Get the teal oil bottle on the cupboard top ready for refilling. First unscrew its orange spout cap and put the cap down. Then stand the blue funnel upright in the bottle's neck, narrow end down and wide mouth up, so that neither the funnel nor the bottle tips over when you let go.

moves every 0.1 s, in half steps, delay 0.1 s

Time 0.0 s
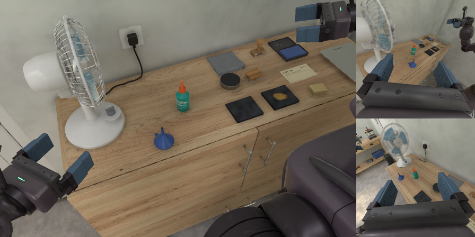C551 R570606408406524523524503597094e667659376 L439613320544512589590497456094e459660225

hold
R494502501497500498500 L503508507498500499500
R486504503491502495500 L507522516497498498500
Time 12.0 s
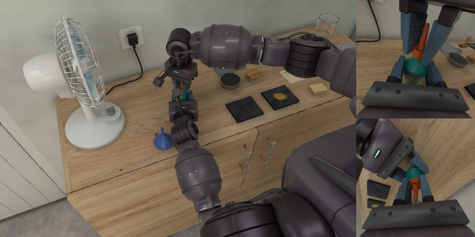C551 R494668416500600500415500553023e577620394 L493678418497510599600500503047e518691290

R500490500
R500494500
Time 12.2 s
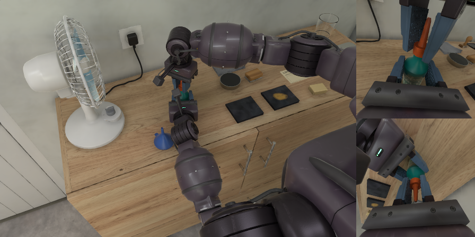C551 R494667416500600500415500553023e577620394 L493678418497510599600500503047e518691290

hold
hold
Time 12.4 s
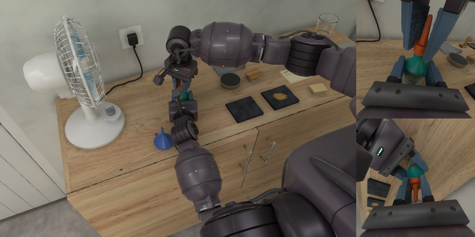C551 R494667416500600500415500553023e577619394 L493678418497510599600500503047e518691290

hold
R502488501
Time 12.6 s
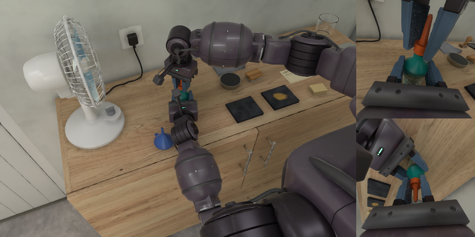C551 R494667416500600500415500553023e577619394 L493678418497510599600500503047e518691290

R506480506500502500500 L500500500500500500529
R521480520500516500500
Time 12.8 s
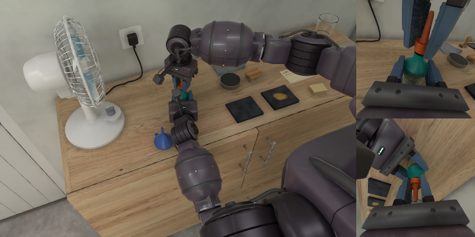C551 R494664416500600501415500553023e578618395 L493678418497510599600500503047e518691290

R537492535500530500500
R548500544500538500500
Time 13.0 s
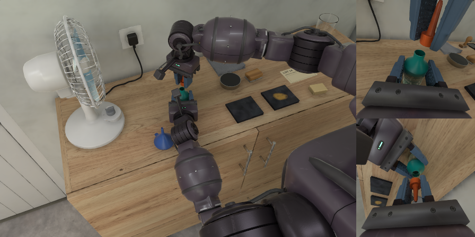C551 R497663418500600501419500559023e579618395 L493678418497510599600500503055e518691290

R548506544498538499500
R541514537500538500500
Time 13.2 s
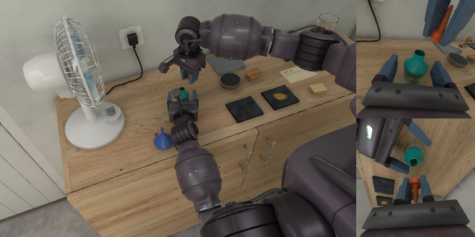C551 R502664423500600500429500570023e583618398 L493678418497510599600500503076e518691290

R533526530500538500500 L500498496
R524538522501538498500 L502494482
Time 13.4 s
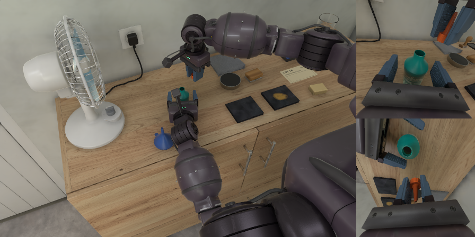C551 R506666427500600500439500579023e587619399 L493678418497510599600500503076e518691290

R517546515501540498500e507532493 L500488465
R509556505500540500500 L499484441
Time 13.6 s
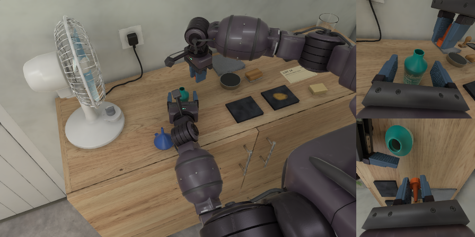C551 R508670429501600500451500587023e588621400 L493677415497510599600500503076e519692289

R503564502500538500500 L500480425499502502486e506508438
R502566501502538501500 L496484434491504504500e492506448
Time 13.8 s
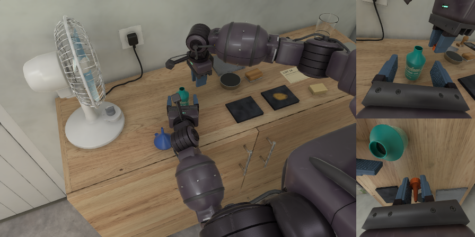C551 R509678430501600500468501595023e588627397 L493675406497511599600500503076e520693281

R498566499502536501500 L490492452483508508500e475504468
R500556500500524500500 L484498464475514513500e458502484
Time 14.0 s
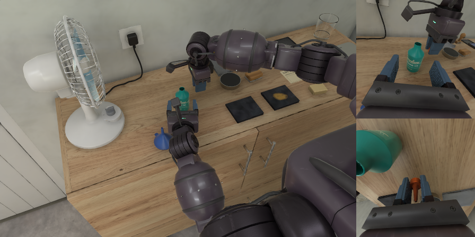C551 R509683430501600500478500598023e588629397 L492674401498515599600502501065e520693278

R500540500500512500500 L481500467472516515500e447500491
R500524500 L479498466470516514500e438498494
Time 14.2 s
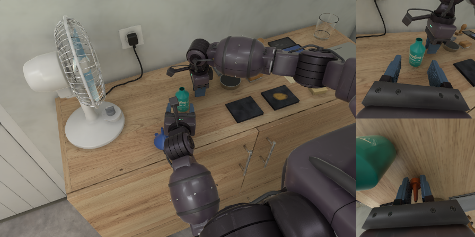C551 R509689430501600500486501599023e587632395 L490674398503524597600507495062e516693276

R500516500500502500500 L479500466470516514500
L475496464469516516500
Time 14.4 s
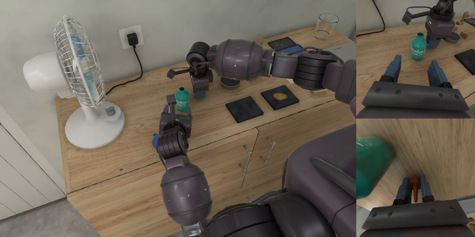C551 R509692430501600500487500599023e586633394 L488674393508538592598512487062e506693275

R500502500500500500523 L470492461470516514500
L471490459469516509500
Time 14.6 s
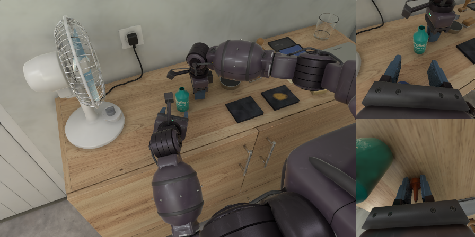C551 R509692430501600500487500599023e586633394 L485673390510546588597516481062e502693275

R500498500 L473490460466514502500
R499482502 L473488460465514500500
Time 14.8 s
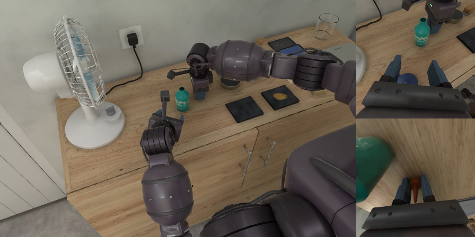C551 R509692430501600500487500599033e586633394 L482672385513556582595515474062e494691275

R500464500 L471486456466514498500
R500438500 L470482453466514498500
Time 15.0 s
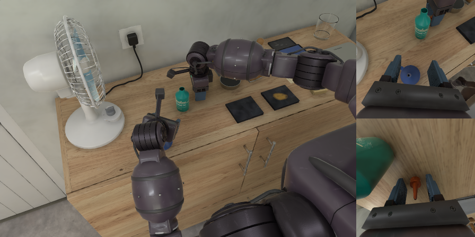C551 R509689430501600500487500599046e586633394 L479671381518566573594511468062e487689276

R500424500 L470480453466512498500
R500432500 L475482464472510499500
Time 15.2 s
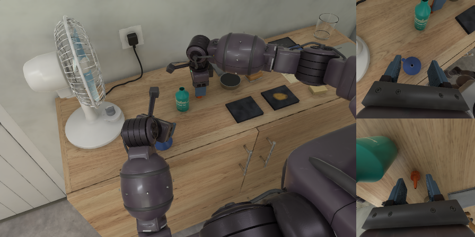C551 R509682430501600500487500599046e588631396 L476668376522574563592506462062e480687278

R500454500 L482490475480506497500
R500478500 L491496488
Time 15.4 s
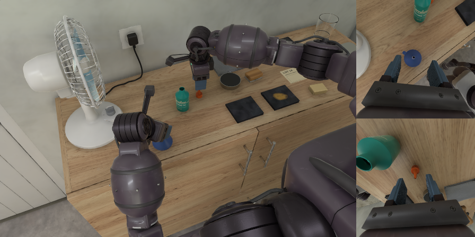C551 R509676430501600500487500599046e589627398 L474667372524580556591502459062e475684279

L497498498497502501500
L500500500
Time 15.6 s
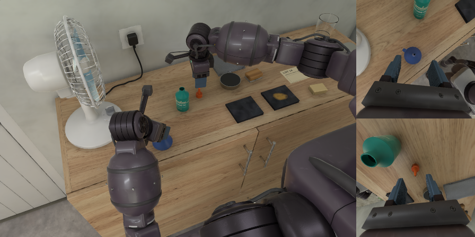C551 R509674430501600500487500599046e589626398 L473666371525581553591500458062e473683280

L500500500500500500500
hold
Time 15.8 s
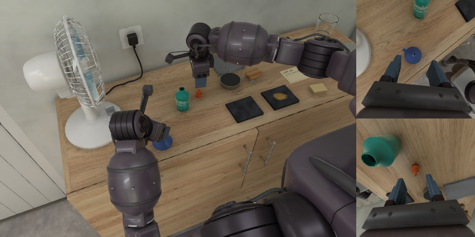C551 R509674430501600500487500599046e589626398 L473666371525581553591500457062e472683280

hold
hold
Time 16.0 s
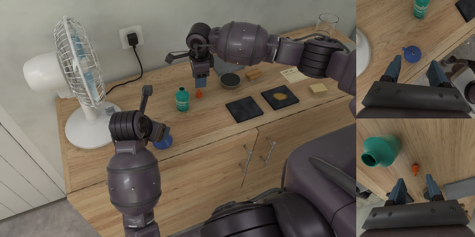C551 R509674430501600500487500599046e589626398 L473666371525581553591500458062e473683280

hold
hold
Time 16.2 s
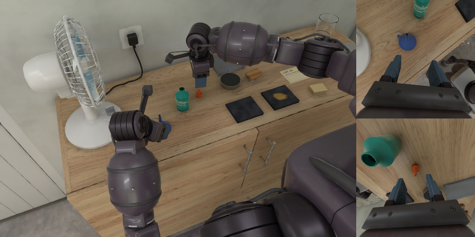C551 R509674430501600500487500599046e589626398 L473666371525581553591500458062e473683280

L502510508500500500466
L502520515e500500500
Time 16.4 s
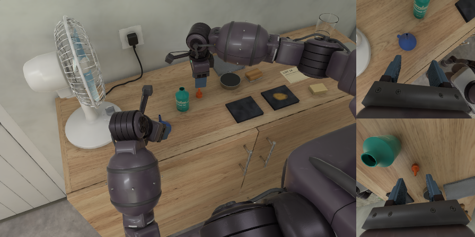C551 R509674430501600500487500599046e589626398 L473666371525581553591500458062e473683280

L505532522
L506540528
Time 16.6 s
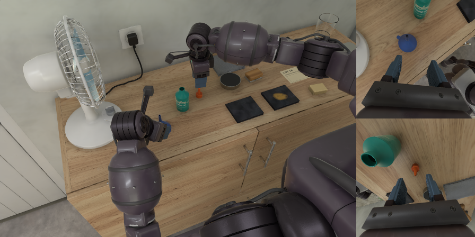C551 R509674430501600500487500599046e589626398 L473669373525581553591500458052e473683280

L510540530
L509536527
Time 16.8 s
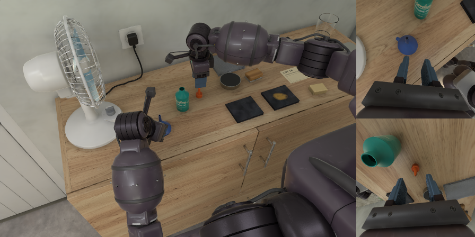C551 R509674430501600500487500599046e589626398 L474674376525581553591500458028e474684280

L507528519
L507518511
